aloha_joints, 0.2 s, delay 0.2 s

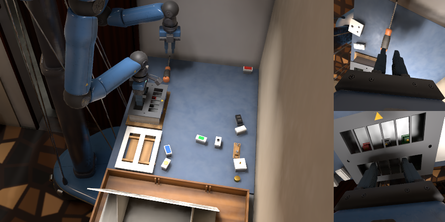R joints -44 -24 113 0 -89 -121, 228 -74 891, 0 0 -100, -26 -97 0, 62. L joints -15 -7 116 0 -109 -80, 374 137 981, -1 0 -100, 100 -8 -1, 19. Torso joints 833. Base. Camera 237 -1322 2214, 6 66 -75, 100 -8 0
[-0.261, -0.121, 2.020, 0.001, -1.905, -1.394, 0.20, -0.764, -0.418, 1.976, -0.001, -1.554, -2.115, 0.65, 0.833, 0.000, 0.000, 0.000]

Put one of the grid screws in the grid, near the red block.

[-0.260, -0.121, 2.019, 0.001, -1.905, -1.394, 0.20, -0.606, -0.404, 2.046, -0.001, -1.625, -2.095, 0.23, 0.833, 0.000, 0.000, 0.000]
